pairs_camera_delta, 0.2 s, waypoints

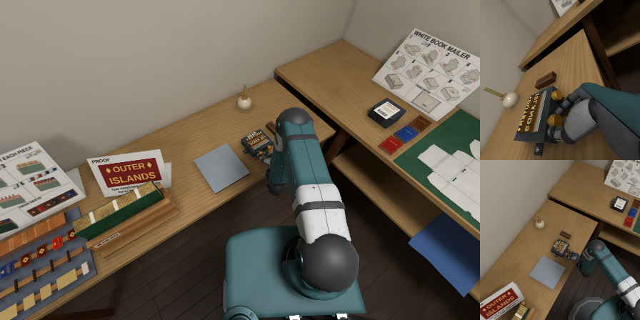R 111 -29 1065, -63 -50 59, 76 -21 62, 15, tips 13 26 124, 17 67 125, 7 45 66. Base. Head -2 58. Camera 923, 0 -53 -85

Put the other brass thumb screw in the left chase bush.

position x=+0 y=+0 z=+0 rotation rx=+0.0 ry=+0.0 rz=+0.0 grip=-4 thumb thumb_x=-13 thumb_y=+4 thumb_z=+0 index index_x=+12 index_y=-4 index_z=+0 middle middle_x=+0 middle_y=+0 middle_z=+1 | base forward=+0 left=+0 turn_left=+0.0
